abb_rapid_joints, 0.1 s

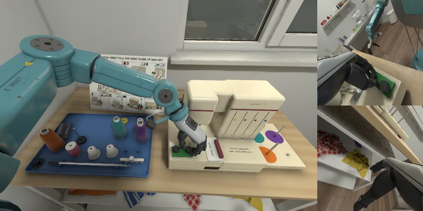R joints -23 38 1 114 20 -43 21, 341 -361 678, 0 0 -100, 100 0 0, 96, tips 15 -12 123, 21 106 124, 4 106 125. L joints 108 31 -112 106 113 -38 -34, 426 28 915, 0 0 -100, 9 100 0, 16, tips 15 -31 125, 24 -62 125, 6 -62 125. Torso joints 272. Base. Head 22 42. Camera 160 32 1334, 69 28 -67, 38 -93 0
T_ROB_R: MoveAbsJ [-23.2,38.2,0.8,114.1,20.1,-42.6,20.9], vmax, fine, tool0;
T_ROB_R: g_MoveTo 96.0;
T_ROB_R: Set_thumb [15.0,-12.0,123.1];
T_ROB_R: Set_index [21.2,105.6,124.2];
T_ROB_R: Set_middle [4.0,106.3,125.3];
T_ROB_L: MoveAbsJ [107.7,31.2,-112.5,106.4,113.2,-37.8,-34.4], vmax, fine, tool0;
T_ROB_L: g_MoveTo 15.9;
T_ROB_L: Set_thumb [15.2,-31.2,124.8];
T_ROB_L: Set_index [24.1,-62.0,125.3];
T_ROB_L: Set_middle [5.8,-62.0,125.3];
Set_torso [271.9];
Set_base [0.0,0.0,0.0];
Set_head [22.1,41.8];

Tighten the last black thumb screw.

T_ROB_R: MoveAbsJ [-23.1,38.1,0.7,113.8,20.1,-42.4,20.9], vmax, fine, tool0;
T_ROB_L: MoveAbsJ [111.0,30.8,-116.8,109.0,109.0,-32.3,-24.3], vmax, fine, tool0;
T_ROB_L: g_MoveTo 17.4;
T_ROB_L: Set_thumb [15.1,-30.8,124.4];
T_ROB_L: Set_index [23.1,-64.0,125.3];
T_ROB_L: Set_middle [5.8,-63.0,125.3];
Set_torso [273.0];
Set_base [-0.1,0.0,0.0];
